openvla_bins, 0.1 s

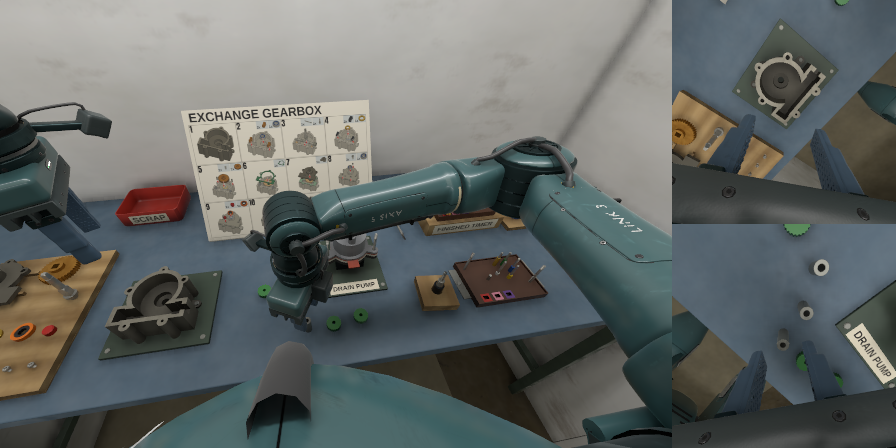R -51 150 451, 1 72 69, 32 -66 68, 38. L -340 19 358, 0 70 71, 55 59 -59, 58. Base. Head -9 45. Camera 1352, 0 -71 -70

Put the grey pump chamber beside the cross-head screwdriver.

130 115 119 128 140 141 88 128 128 128 128 128 128 134 128 128 128 128 128
